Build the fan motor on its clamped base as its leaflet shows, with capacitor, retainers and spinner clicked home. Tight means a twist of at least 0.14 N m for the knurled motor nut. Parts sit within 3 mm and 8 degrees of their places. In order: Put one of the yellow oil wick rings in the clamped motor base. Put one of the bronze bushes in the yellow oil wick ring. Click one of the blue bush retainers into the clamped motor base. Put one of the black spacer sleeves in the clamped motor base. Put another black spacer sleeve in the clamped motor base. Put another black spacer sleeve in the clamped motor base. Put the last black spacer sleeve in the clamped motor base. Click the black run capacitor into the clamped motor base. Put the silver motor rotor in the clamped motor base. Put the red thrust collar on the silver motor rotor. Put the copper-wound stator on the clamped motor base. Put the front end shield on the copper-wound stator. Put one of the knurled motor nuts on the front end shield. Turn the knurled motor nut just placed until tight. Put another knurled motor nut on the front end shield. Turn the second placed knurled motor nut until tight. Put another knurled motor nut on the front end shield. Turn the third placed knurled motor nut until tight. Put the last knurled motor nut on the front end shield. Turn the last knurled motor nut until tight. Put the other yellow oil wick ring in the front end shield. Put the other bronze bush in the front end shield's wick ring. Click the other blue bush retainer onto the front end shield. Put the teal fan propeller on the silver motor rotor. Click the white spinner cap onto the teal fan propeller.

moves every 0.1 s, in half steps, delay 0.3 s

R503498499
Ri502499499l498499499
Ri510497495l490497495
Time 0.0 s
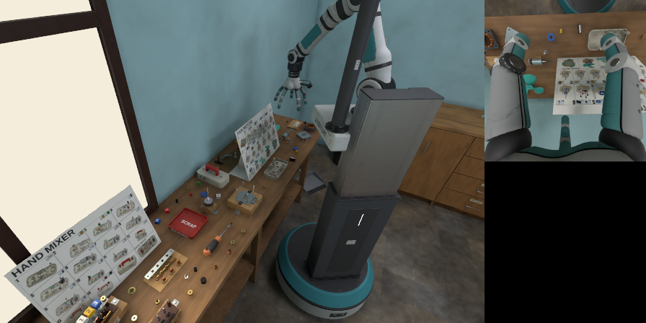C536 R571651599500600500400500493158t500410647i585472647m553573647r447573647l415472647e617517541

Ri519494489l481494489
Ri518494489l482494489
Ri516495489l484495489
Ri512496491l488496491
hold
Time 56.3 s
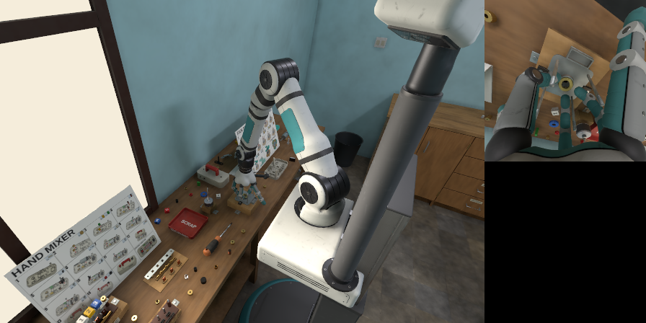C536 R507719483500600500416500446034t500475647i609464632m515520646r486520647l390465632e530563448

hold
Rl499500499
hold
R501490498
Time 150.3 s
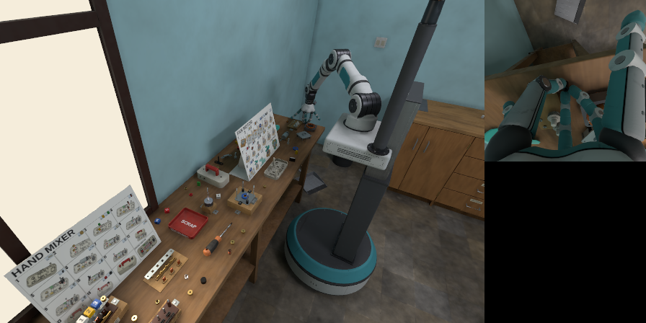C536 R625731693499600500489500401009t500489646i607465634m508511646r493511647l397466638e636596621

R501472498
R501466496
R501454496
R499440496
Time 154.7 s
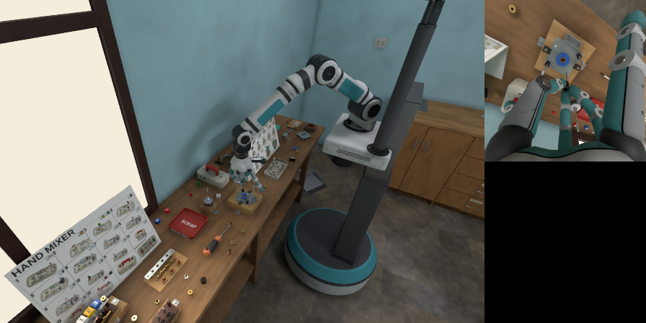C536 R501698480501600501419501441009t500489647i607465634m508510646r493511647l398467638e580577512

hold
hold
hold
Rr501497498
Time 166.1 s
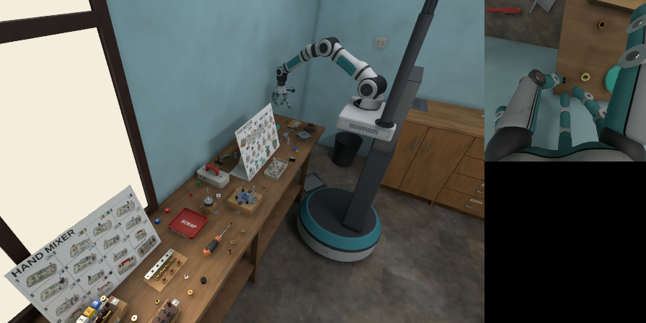C536 R576709725500600500404500473025t500479647i613464629m512517646r488517647l388464629e630590660

R483502507
R463508515
R456510517
R461508514
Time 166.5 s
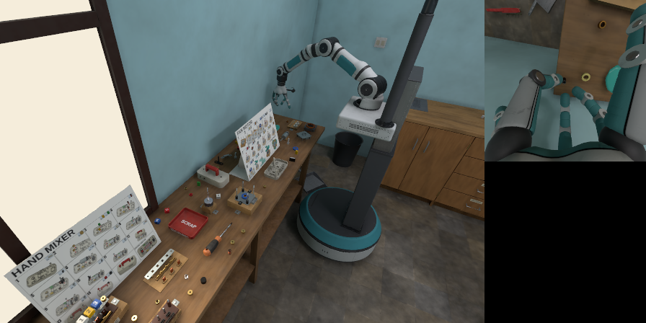C536 R575709725500600500404500473025t500479647i613464629m512517646r488517647l388464629e630590660

R478502509
hold
hold
R503498499
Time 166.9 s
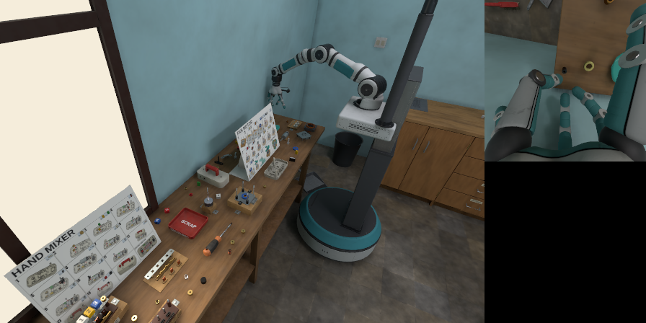C536 R566712729500600500404500473025t500479647i613464629m512517646r488517647l388464629e626599662

R503502499
R502518501
R501536503
R502546501
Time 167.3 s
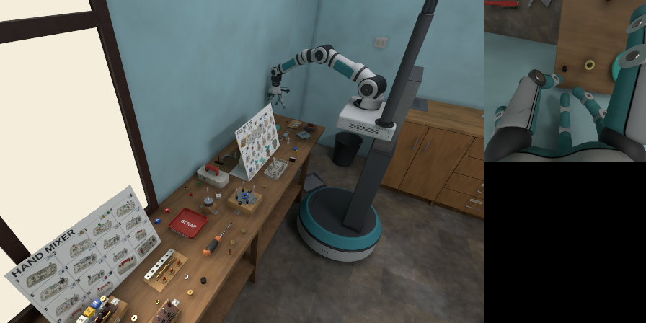C536 R566712729500600500404500473025t500479647i613464629m512517646r488517647l388464629e626600662

R503548499
R500542500
R500534500
R503526499
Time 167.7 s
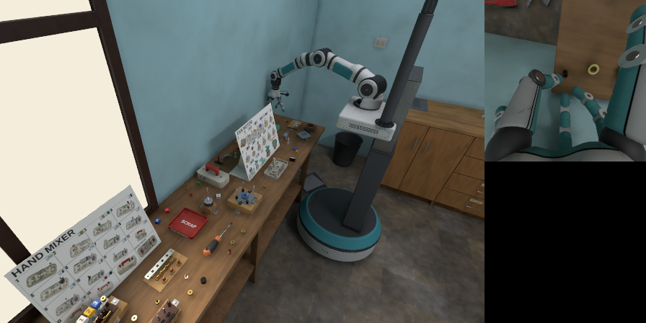C536 R566720729500600500404500473025t500479647i613464629m512517646r488517647l388464629e625606663

R503522497
R503516499
R501512498
R500506500
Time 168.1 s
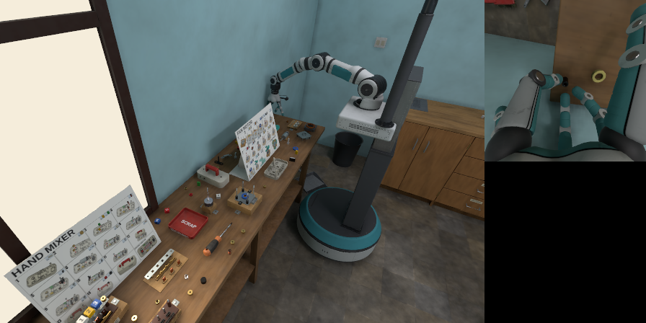C536 R566728730500600500404500473025t500479647i613464629m512517646r488517647l388464629e624612664

hold
R503498499
Rt500502500m499499500r501499500
Rt500506500m497496500r503496500
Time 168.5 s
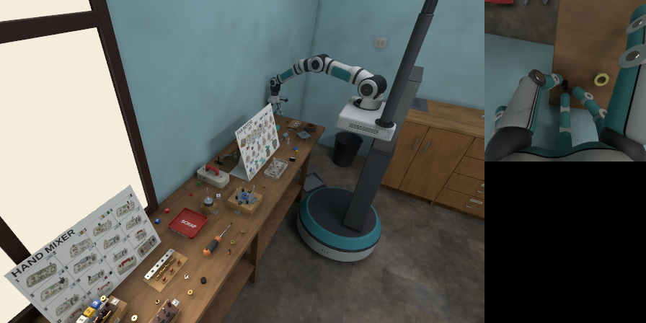C536 R566731730500600500404500473025t500479647i613464629m512517646r488517647l388464629e624615664

hold
Rt500506500m497496500r503496500
Rt500506500m497496500r503496500
Rt500506500m497496500r503496500
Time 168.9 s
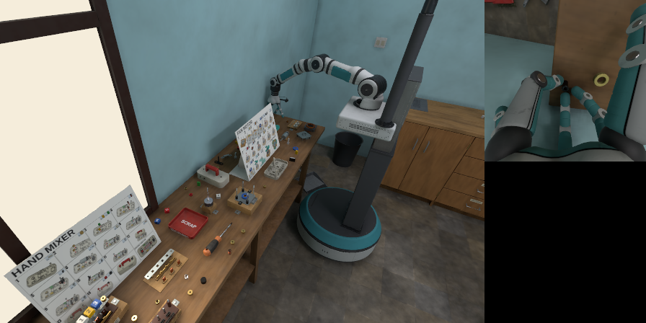C536 R566731730500600500404500473020t500483647i613464629m511515647r489515647l388464629e624614664

Rt500506500m497496500r504495500
Rt500503498m499498499r502498498
Rt500504497i497501503m498497498r503497497l503501503
Ri495501504m498497497r502497497l505501504
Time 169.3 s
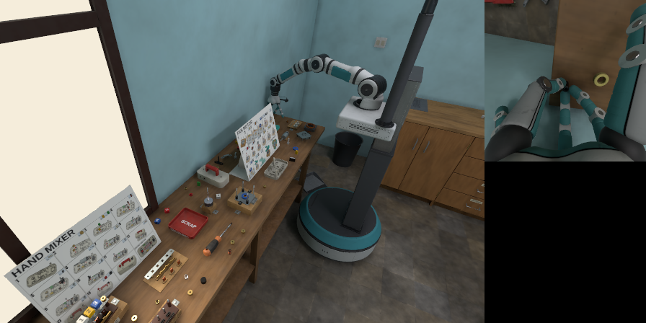C536 R566731730500600500404500473010t500489648i613464629m508511647r492511648l388464629e624614664

Ri494502505l506502505
Ri494502505m497498498l506502505
hold
R503496499i496501503l504501503
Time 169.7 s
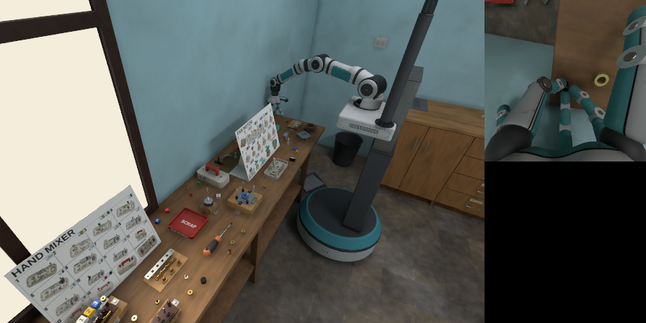C536 R566731730500600500404500473009t500489647i609464632m508510647r492511647l391465632e624615664

R503490499i496501503l503501502
R502482501
R500474500
R501472498
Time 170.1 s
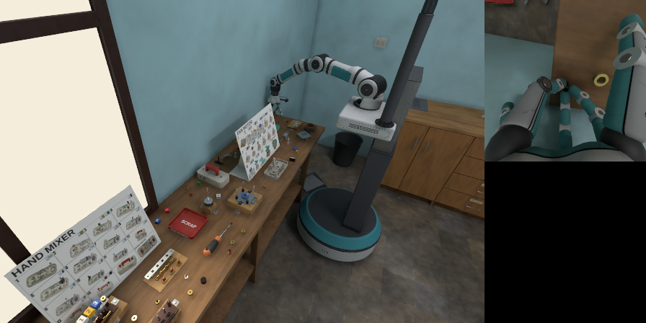C536 R566730729500600500404500473009t500489647i604466636m508511647r492511647l396466637e624614664

R503466497
R503456499
R503440499
R506428494500502500500
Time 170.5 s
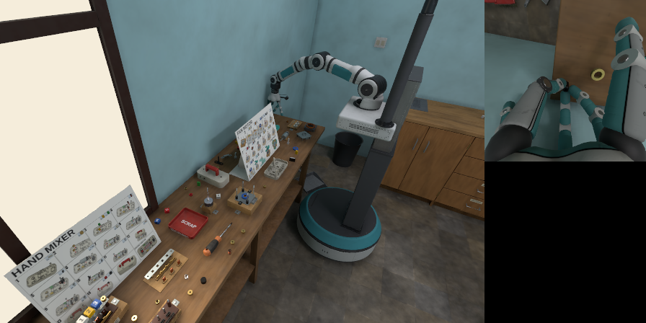C536 R566725730500600500404500473009t500489647i602467638m508511647r492511647l398467638e624611664

R526420479500514500500
R548422459500528500500
R569444441500536500500
R582474429498538499500
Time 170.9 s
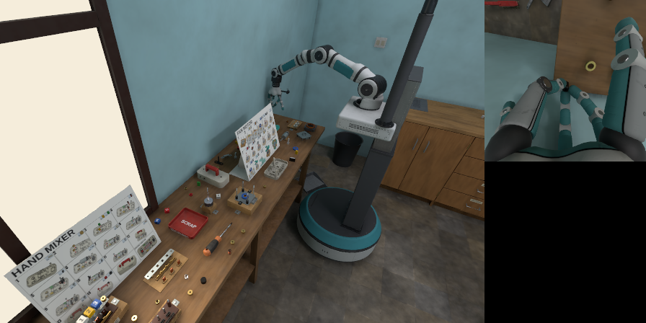C536 R567712729500600500403500475009t500489647i602467638m508511647r492511647l398467638e626601662

R591490421498542499500
R594492418498546499500
R597492415498546499500
R599492416498546499500
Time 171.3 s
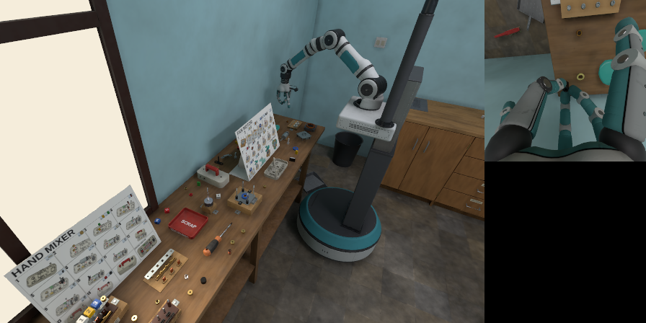C536 R583702715499600501400499502009t500489647i602467638m508511647r492511647l398467638e634578655

R596492417498546499500
R596494417498544499500
R593494420498538499500
R585492426498532499500
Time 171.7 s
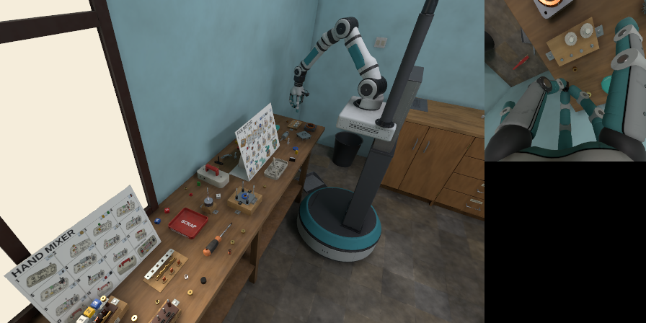C536 R604700696499600500407499538009t500489647i602467638m508511647r492511647l398467638e645561645

R567494441499522497500
R550496458499514497500
R529498476498508499500
hold
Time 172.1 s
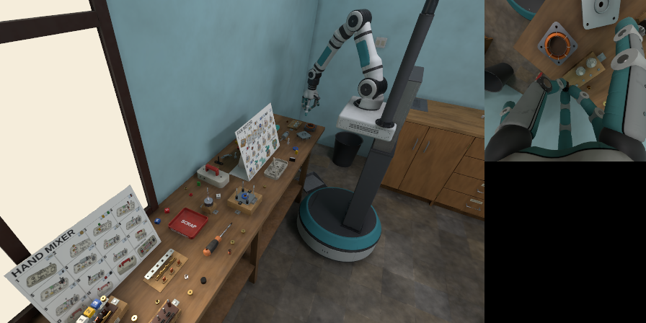C536 R623699679499600500421499562009t500489647i602467638m508511647r492511647l398467638e655551636

hold
hold
hold
B500502500
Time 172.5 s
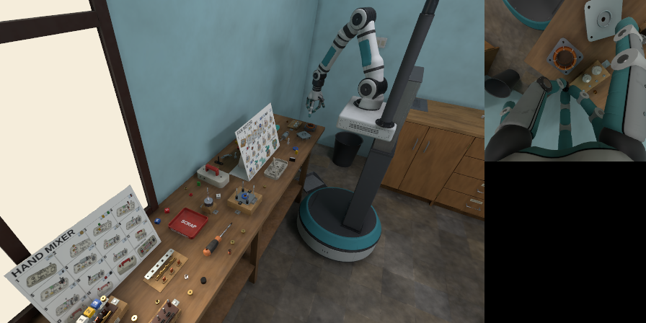C536 R628699675499600500425500566009t500489647i602467638m508511647r492511647l398467638e658548632

B500506500
B500511500
B500515500
B499520500
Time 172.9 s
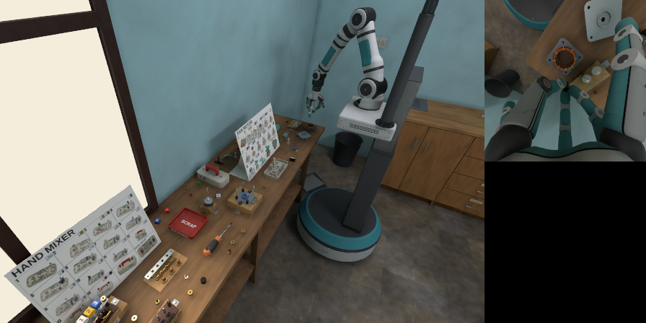C536 R628699674500600499424500566009t500489647i602467638m508511647r492511647l398467638e658548632

B499525500
R501498496502500501500 B500529500
B500533500
B499538500
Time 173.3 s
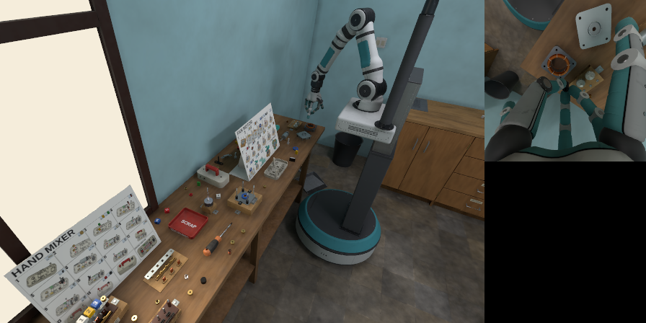C536 R624699668500600499424500566009t500489647i602467638m508511647r492511647l398467638e655548627

B499542500
B499545501
B499548501
B499552500
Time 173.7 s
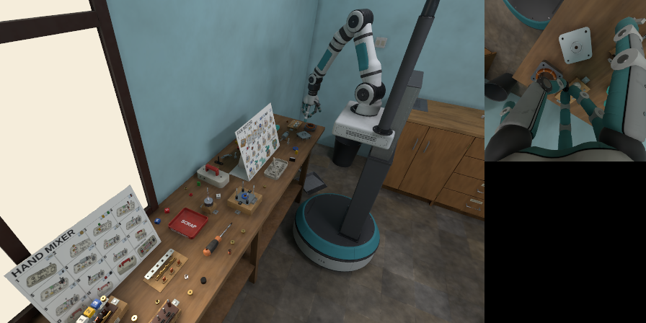C536 R616699654499600500424500566009t500489647i602467638m508511647r492511647l398467638e647548614

B499555500
B499558500
B499560500
B499562500
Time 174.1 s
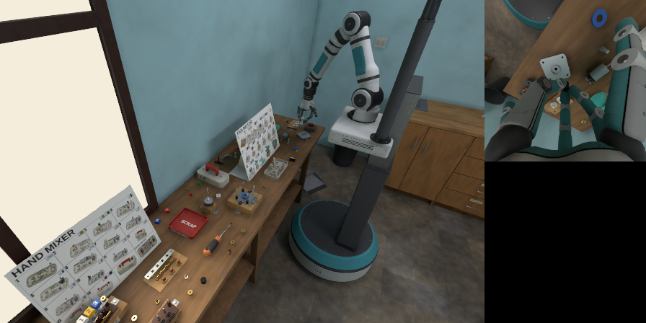C536 R605699635499600500424499565009t500489647i602467638m508511647r492511647l398467638e636548595

B499564501
B499566501
B498568500
B498569500
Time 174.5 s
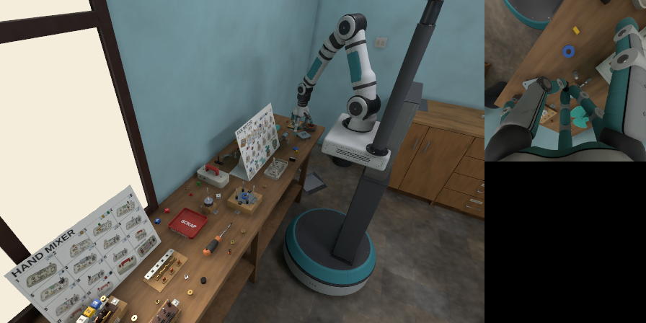C536 R591699611499600500424499565009t500489647i602467638m508511647r492511647l398467638e623548572

B499569500
R502498501m497499499l501500501 B499568500
B499568501
B499569501
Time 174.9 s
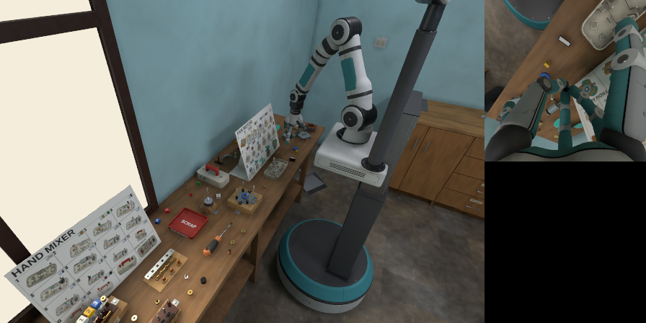C536 R576699584499600500424499565009t500489647i602467638m508511647r492511647l398467638e608548546

B499568500
B499567500
B498565500
B498563500
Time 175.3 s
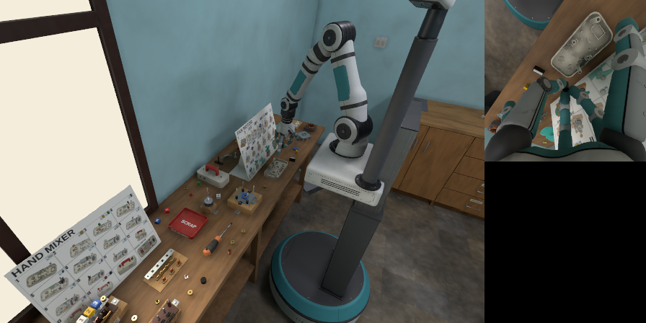C536 R560699558499600500424499565009t500489647i602467638m508511647r492511647l399467638e592548519

B499561501
B499559501
B499557500
B499554500
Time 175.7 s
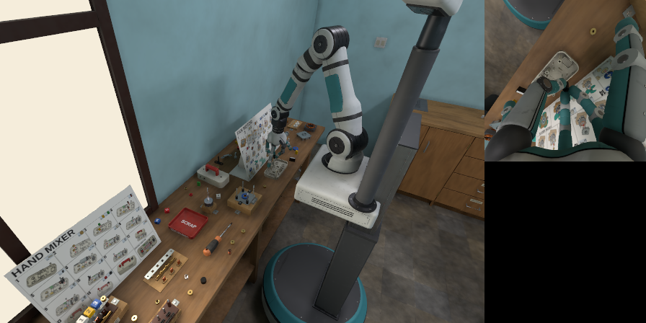C536 R546699533499600500424499565009t500489647i602467638m508511647r492511647l399467638e578548494

B499551500
B499547500
B499543500
B499539500
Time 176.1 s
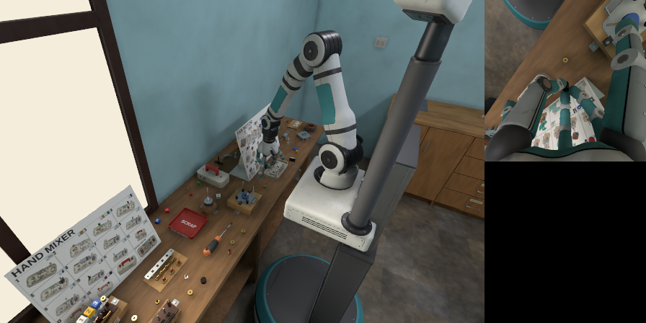C536 R533699511499600500424499565009t500489647i602467638m508511647r492511647l399467638e565548472

B500536500
Rm498497498 B500532501
B499527501
B499522500
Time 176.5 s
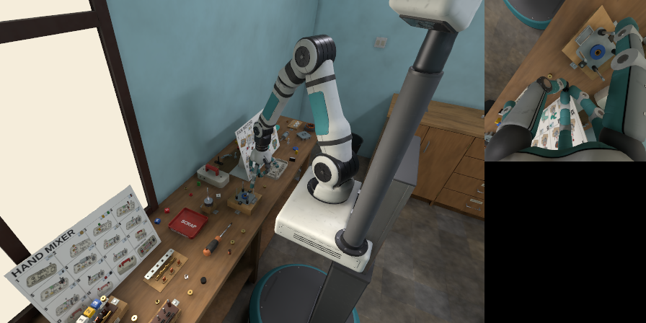C536 R524699495499600500424499565009t500489647i602467638m508511647r492511647l399467638e555548455

B500518500
B500513500
B500508500
B500504500
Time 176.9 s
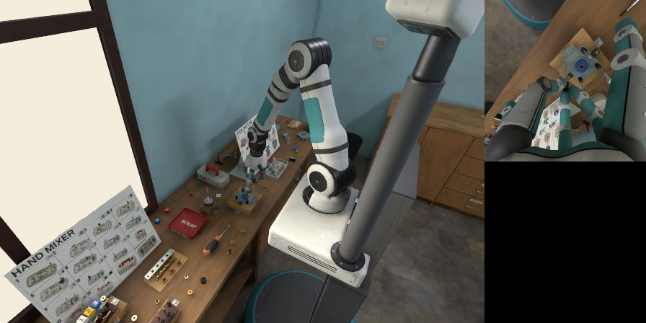C536 R518699485499600500424499565009t500489647i602467638m508511647r492511647l399467639e549548444

hold
hold
R509504511
R512510521500502500500
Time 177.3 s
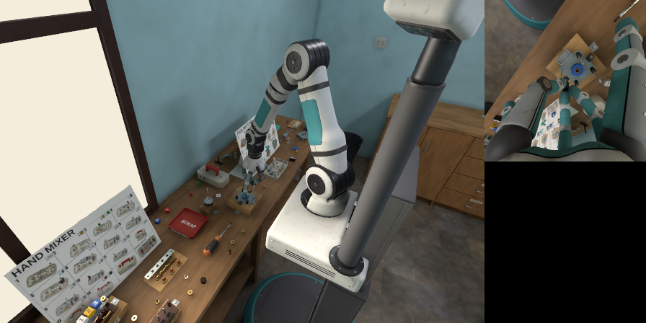C536 R516699482499600500424499565009t500489647i602467638m508511647r492511647l399467639e547548440

R509508516
hold
R502498501
hold
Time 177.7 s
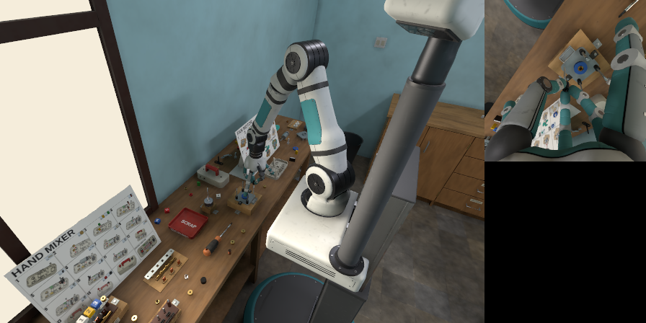C536 R518700485499600500425500566009t500489647i602467638m508511647r492511647l399467639e546549442

hold
R501500498
R501502498
R501508498
R502512501
R502514501
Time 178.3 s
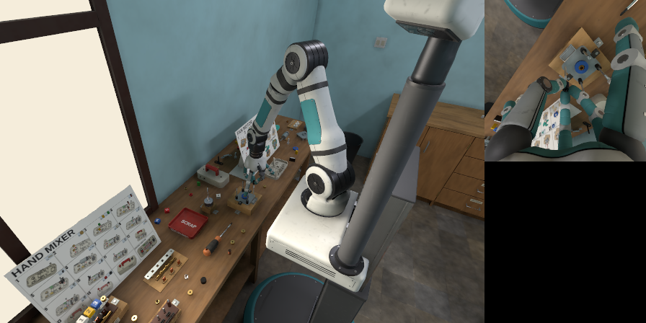C536 R518700485499600500425500566009t500489647i602467638m508511647r492511647l399467639e546550443

R503516499
R503524499
R503534499
R502538501
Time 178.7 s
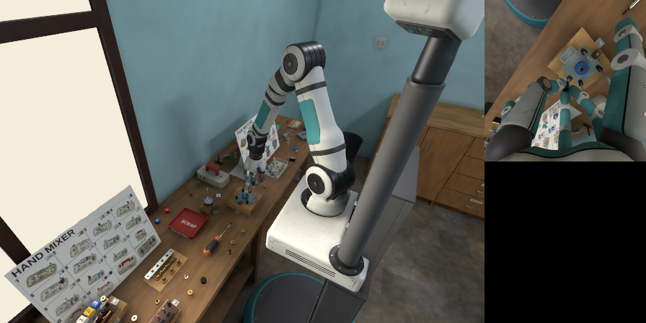C536 R518703486499600500425499566009t500490647i602467638m508511646r492511647l399467639e545551445

R500538500
R500538500m497499499
R502536501
R502530501
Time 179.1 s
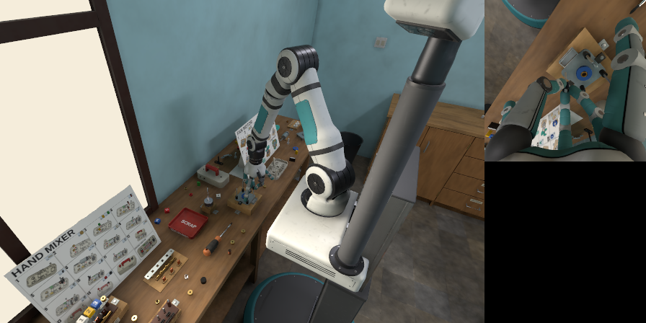C536 R518710485500600500425500566009t500489647i602467638m508511646r492511647l399467639e542555450

R503520499t500503498m498499499r501498499
R501510498t500501500m499499500r500499500
Rt500499500m501500500r500501500
Rr500501500
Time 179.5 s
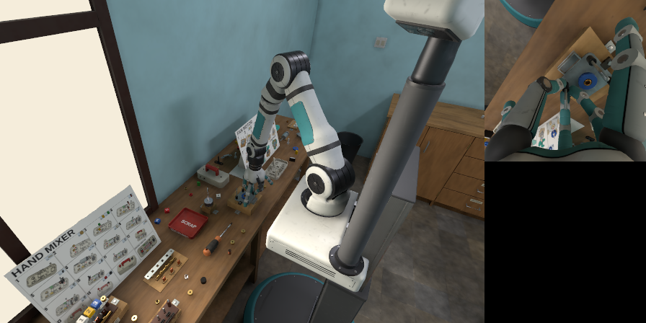C536 R518718485500600500425500566009t500489647i602467638m508511647r492510647l399467639e538560455

Rt500499500m501501500r500501500
Rm501502500r499501500
Rt500497500m502503500r498503500
Rt500493500i504499497m503505500r496505500l496499497
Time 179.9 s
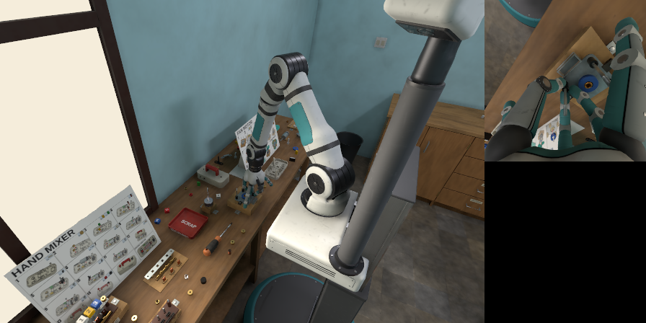C536 R518720485499600500425500566011t500488647i602467638m508511647r491511647l399467639e537561456

Rt500493499i507498495r498504500l493498494
Rt500496499i508497493m501502500r499502500l491497493
Ri507498494l493498494
Rl495498496
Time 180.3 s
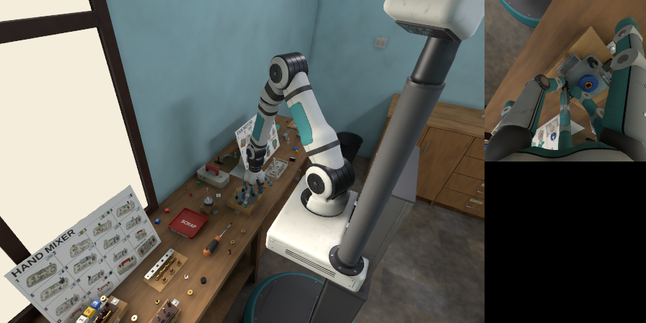C536 R517720485499600500425500566017t500484647i602467638m510514647r490514647l398467638e537561456

Ri503499497
hold
hold
R502484501
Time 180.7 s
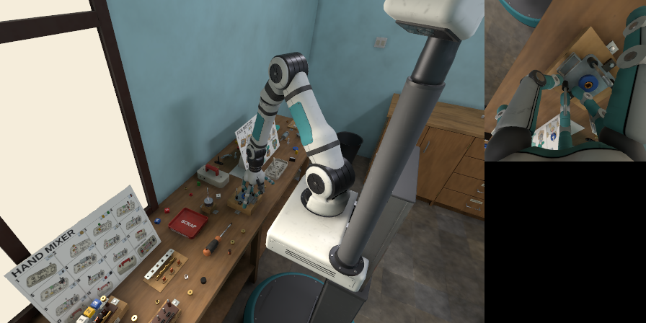C536 R517720485499600500425500566023t500481646i611464630m511516647r489516647l388464630e537561456

R502466501i501500500
R503450499
R503442499t500498500m501501500r499502500
R503436503500496500500t500496500m502503500r498503500
R507434509500492500500t500497500
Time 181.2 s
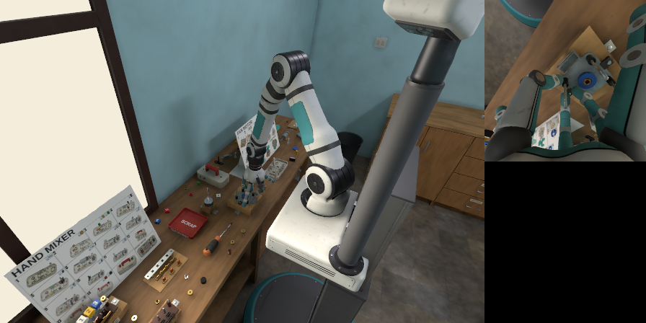C536 R517716486499600500425499566023t500481646i613463629m511516647r489516647l388463630e539559454

R518440521500480500500
R529454538498466499500
R543478559498458499500
R554500576501454498500
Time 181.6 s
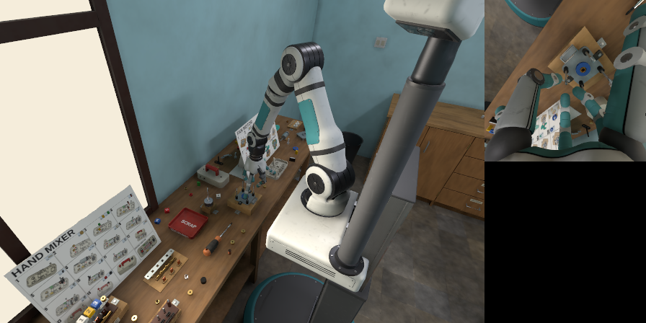C536 R518702486499600500423499563028t500477646i613463629m513518647r487518647l388463630e546551445

R564512590501446498500
R572516599500436500500
R576518604502430501500
R576520604503428499500
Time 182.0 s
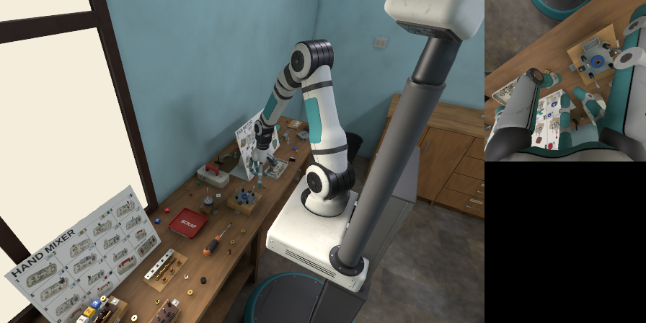C536 R527697498500600500407500537030t500477646i613464629m513519647r487518647l388463630e552550447

R576520604503428499500
R576518604503426499500
R576518604503426499500
R574518604503428499500
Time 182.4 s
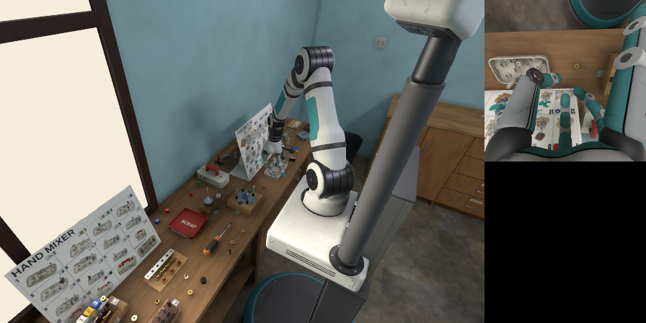C536 R543701521499600499401499486030t500477646i613464629m513519647r487519647l388463630e558558461

R574518604503432499500
R574518604503438499500
R570518598502446501500
R565516588502454501500
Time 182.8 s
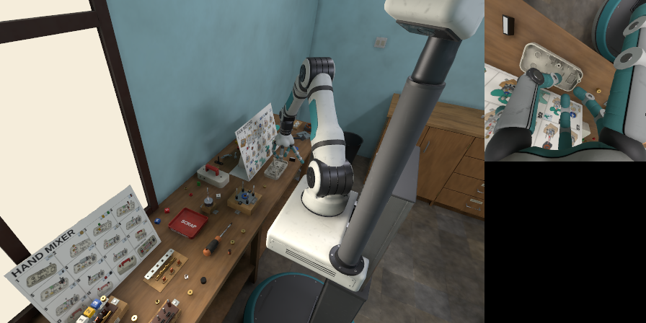C536 R560705545500600499424499435030t500477646i613464629m513519647r487519647l388463630e566570474

R550512570503466499500
R534506548503478499500
R517502523
hold
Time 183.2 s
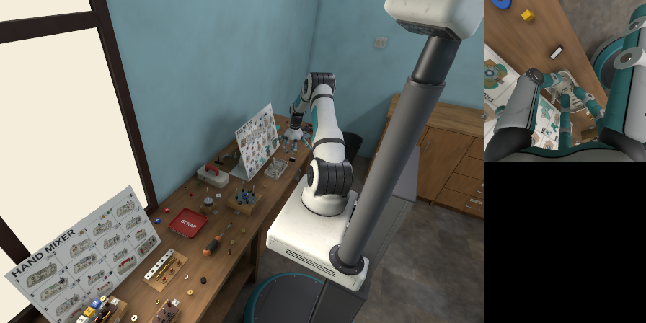C536 R576710567499600499458499409030t500477646i613464629m513519647r487519647l388463630e574586485

hold
hold
hold
hold
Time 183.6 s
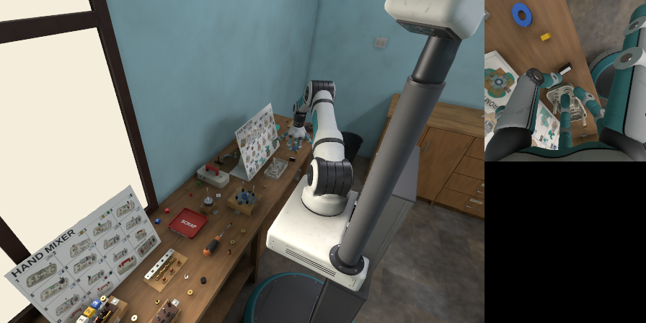C536 R581711574500600500467500406030t500477646i613464629m513519647r487519647l388463630e576593488

hold
R499496497
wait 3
R499518497
R501538498
R501548498
